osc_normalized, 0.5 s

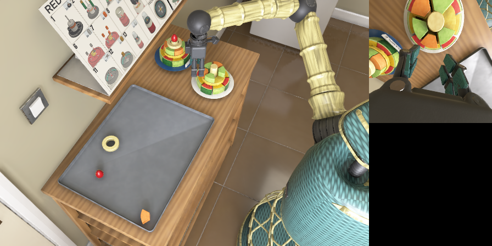R 635 -378 985, -1 -1 -100, -28 96 0, 58. Camera 481 570 2036, 11 -53 -84, -97 -22 1

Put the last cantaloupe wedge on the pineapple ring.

[0.077, 0.642, 0.023, 0.000, 0.000, 0.000, -0.04]
